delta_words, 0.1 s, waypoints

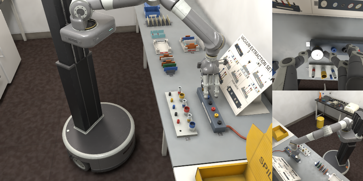R 370 911 1066, -1 100 0, 10 0 -99, 35, tips 0 -31 176, 30 99 175, 0 27 177, -30 106 171. Base. Camera 1006, -2 67 75, 100 3 0

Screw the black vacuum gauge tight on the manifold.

R right 1 cw 38 close 14t500516495i500496502m500479493r500499501 B500500500
